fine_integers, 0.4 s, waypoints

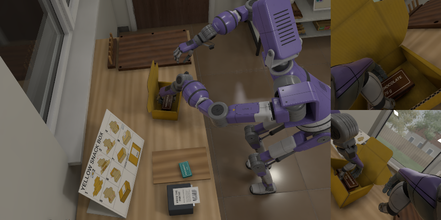R 548 -309 163, 36 11 -93, 89 28 37, 27, tips 15 26 124, 21 68 126, 4 68 125, -13 68 121. L 635 -120 43, 0 0 -100, -99 17 0, 50, tips 15 -13 124, 21 -78 125, 4 -78 125, -13 -78 121. Base. Camera 537 999 1429, 6 -60 -80, -100 -1 -7
54773,-30895,16306,17078,23170,4456,2666,1488,2625,12431,2088,6784,12558,436,6798,12504,-1286,6814,12114,63489,-11991,4310,-20252,24003,18,5023,1451,-1282,12428,2094,-7800,12535,406,-7809,12489,-1302,-7788,12121,0,0,0

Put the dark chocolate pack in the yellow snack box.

54781,-30894,16338,17083,23168,4467,2641,1499,2604,12434,2107,6740,12501,438,6750,12513,-1287,6799,12109,63479,-12018,3471,-20252,24010,-5,3521,1351,-2382,12328,2094,-7200,12435,406,-7509,12489,-1282,-7677,12178,3,-13,0
